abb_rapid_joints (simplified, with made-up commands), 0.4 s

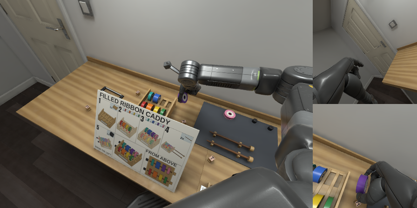R joints 72 57 -86 106 48 -87 113, 472 -319 150, 1 17 -98, 52 -84 -14, 34, tips 15 13 124, 15 78 125, 7 45 63, -10 42 56, -22 42 51. L joints -6 48 40 115 62 -58 -5, 439 499 335, 57 0 -82, -82 0 -57, 72, tips 15 12 123, 15 -105 124, 6 -44 74, -10 -40 66, -22 -39 60. Torso joints 381. Base. Head -20 50. Camera 63 -26 669, 60 -22 -77, -34 -94 0
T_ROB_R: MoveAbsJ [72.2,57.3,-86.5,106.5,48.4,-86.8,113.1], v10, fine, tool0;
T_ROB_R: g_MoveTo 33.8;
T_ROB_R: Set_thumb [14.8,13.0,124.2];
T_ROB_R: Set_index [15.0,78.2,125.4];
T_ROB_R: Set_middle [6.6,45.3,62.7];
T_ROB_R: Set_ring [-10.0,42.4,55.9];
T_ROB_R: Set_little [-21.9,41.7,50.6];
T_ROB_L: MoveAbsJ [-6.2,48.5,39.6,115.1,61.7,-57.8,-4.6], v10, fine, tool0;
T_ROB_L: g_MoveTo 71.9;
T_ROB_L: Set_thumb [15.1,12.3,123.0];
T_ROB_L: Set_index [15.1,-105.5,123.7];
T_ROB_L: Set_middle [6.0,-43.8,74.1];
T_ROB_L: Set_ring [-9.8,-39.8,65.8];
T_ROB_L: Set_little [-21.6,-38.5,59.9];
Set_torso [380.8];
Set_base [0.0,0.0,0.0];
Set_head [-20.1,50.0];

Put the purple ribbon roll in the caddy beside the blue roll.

T_ROB_R: MoveAbsJ [64.5,48.6,-88.1,98.2,27.4,-67.0,121.6], v300, fine, tool0;
T_ROB_R: g_MoveTo 18.5;
T_ROB_R: Set_thumb [15.5,28.2,122.2];
T_ROB_R: Set_index [16.1,63.1,123.2];
T_ROB_R: Set_middle [6.6,45.3,62.6];
T_ROB_R: Set_ring [-10.5,41.9,56.5];
T_ROB_R: Set_little [-21.5,41.8,50.5];
T_ROB_L: MoveAbsJ [-6.2,48.5,39.7,115.1,61.7,-57.8,-4.6], v10, fine, tool0;
T_ROB_L: g_MoveTo 71.7;
T_ROB_L: Set_thumb [15.0,12.0,123.1];
T_ROB_L: Set_index [15.4,-105.7,124.2];
T_ROB_L: Set_middle [6.1,-43.7,74.0];
T_ROB_L: Set_ring [-9.9,-39.9,65.7];
T_ROB_L: Set_little [-21.3,-38.5,59.8];
Set_base [0.0,0.2,0.0];
